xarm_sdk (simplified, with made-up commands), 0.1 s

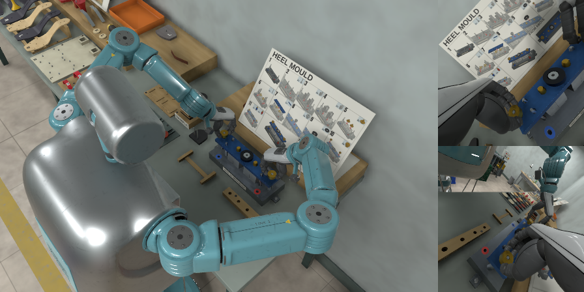R 511 -121 121, 0 -1 -100, -16 99 -1, 21, tips 13 28 124, 24 64 125, 6 63 125. L 511 114 122, 0 1 -100, -99 11 0, 21, tips 15 -28 124, 24 -64 126, 6 -64 125. Base. Camera -103 -566 1176, 41 48 -78, 75 -66 -1
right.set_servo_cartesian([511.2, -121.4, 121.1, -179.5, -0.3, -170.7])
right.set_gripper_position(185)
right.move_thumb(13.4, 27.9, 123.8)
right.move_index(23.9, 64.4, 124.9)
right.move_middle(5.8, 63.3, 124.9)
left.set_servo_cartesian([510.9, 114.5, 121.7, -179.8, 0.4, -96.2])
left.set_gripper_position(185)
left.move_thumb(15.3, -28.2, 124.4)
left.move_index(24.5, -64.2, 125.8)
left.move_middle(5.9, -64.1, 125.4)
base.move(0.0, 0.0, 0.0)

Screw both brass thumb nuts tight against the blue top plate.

right.set_servo_cartesian([509.5, -121.4, 121.2, -180.1, -0.3, -192.9])
right.set_gripper_position(54)
right.move_thumb(16.6, 41.5, 120.3)
right.move_index(23.0, 58.2, 123.3)
right.move_middle(5.7, 57.1, 122.7)
left.set_servo_cartesian([511.1, 115.4, 121.8, -179.9, 0.1, -117.9])
left.set_gripper_position(54)
left.move_thumb(16.0, -43.4, 120.3)
left.move_index(22.6, -54.4, 122.8)
left.move_middle(5.9, -58.0, 123.2)
base.move(-0.1, 0.0, 0.0)
